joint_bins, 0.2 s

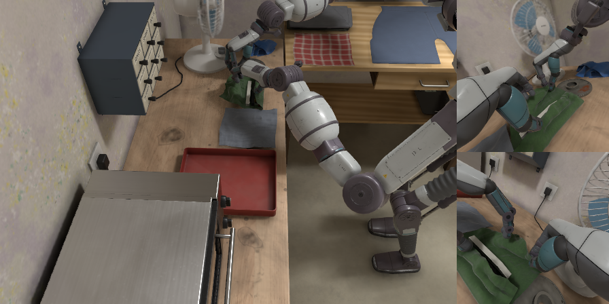R joints 74 60 -57 102 60 -40 25, 787 -277 862, 14 22 -96, 93 29 20, 0, tips 17 49 153, 26 61 154, 6 62 155. L joints 63 18 -50 106 22 -54 35, 732 -167 881, 22 -40 -89, -81 43 -40, 62, tips 21 -17 153, 30 -99 155, 6 -99 155. Torso joints 435. Base. Camera 677 1075 1855, 8 -67 -74, -100 -7 -4

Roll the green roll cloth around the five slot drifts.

128 129 128 129 128 127 129 0 128 128 128 128 128 128 128 128 128 127 129 128 130 128 127 128 113 128 123 128 128 132 128 128 132 128 128 128 128 128
